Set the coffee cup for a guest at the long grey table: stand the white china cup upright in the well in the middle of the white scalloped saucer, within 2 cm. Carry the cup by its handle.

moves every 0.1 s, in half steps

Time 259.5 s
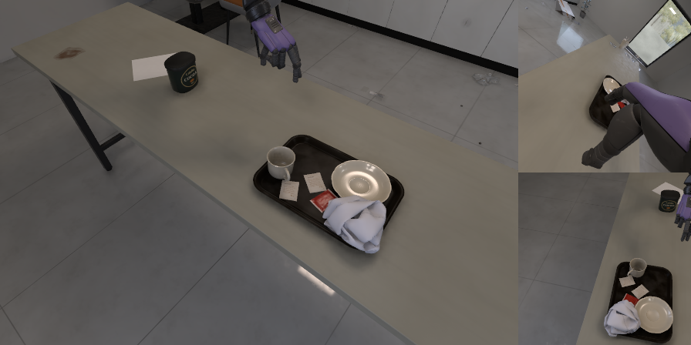C551 R516617437501600500576499435093t515490622i523603619m506605623r491532581l481533573e453591507

R499500494t500505500i500496501m500495500r500500497l502500497
R500502478501500497500l501500498
R498502456502500495500t500505500m500495500
R496502435501502493500t500505500m500495500
R495502420500502491500t500505500i500492502m500495500
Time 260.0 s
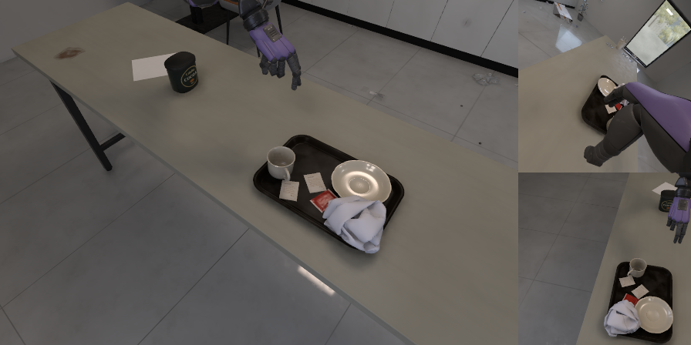C551 R515618426505600500575497434086t515497622i523599620m506598623r491532579l482532571e454590501

R496504412499502489500t500505500i500484503m500495500
R495502406497504490500t500505500i500483502m500495500
R495502406496506491500t500504500m500495500
R496502403494506492500t500504500i500494500m500495500
R497504405494508492500t500504500i500494500m500495500
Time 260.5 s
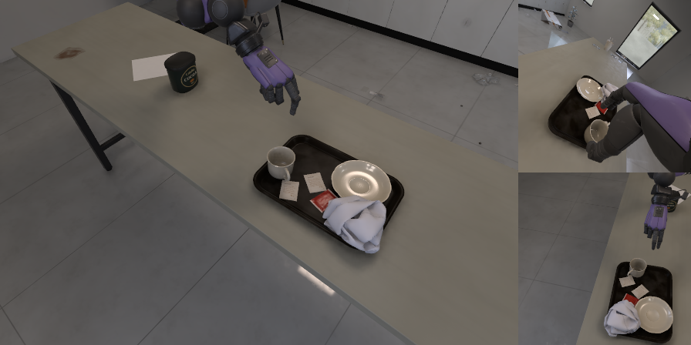C551 R514619400513599497572488431065t515504622i523580623m506590623r491532579l482532571e455587487

R497504405490510494500t500504500i500494500m500495500
R496506408489510496500t500504500i500495500m500495500
R498508411490510498500t500505500i500495500m500495500
R498508416489510501500t500505500m500495500
R499510431489510501500t500505500i500496500m500495500
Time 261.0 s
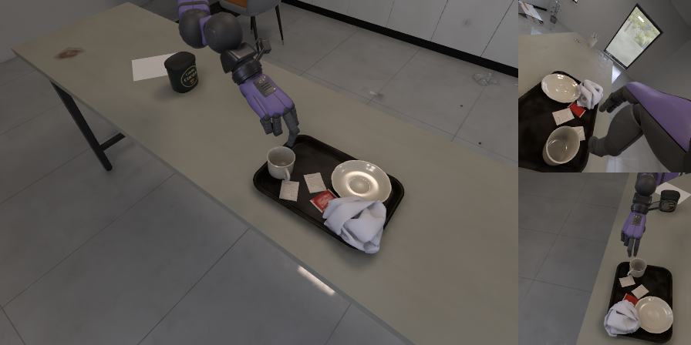C551 R513621375515598488565481426050t515512622i523572623m506582623r491532579l482532571e457582476

R500508451492508502500t500505500i500496500m500495500
R501506470495506503500t500505500m500495500
R503502487t500504500i500496500m500495500
Rt500504500i500496500m500495500
Rt500504500i500496500m500495500
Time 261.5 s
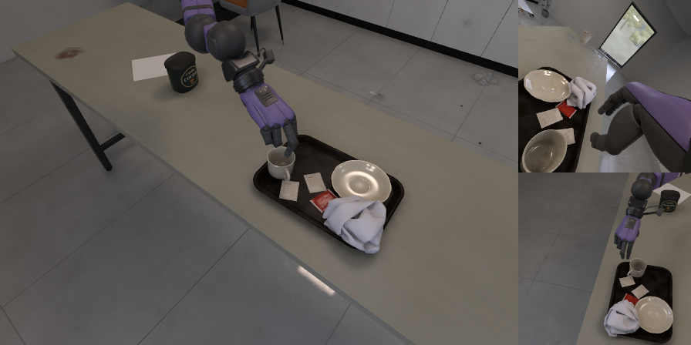C551 R513622370513598484563480425037t515518622i523566623m506574623r491532579l482532571e459581473

Rt500505500i500496500m500495500
R500500500t499505500i500496500m500495500
Rt499506500i500496500m500495500
Rt500506500i500496499m501495500
Rt500506500i500496499m501495500
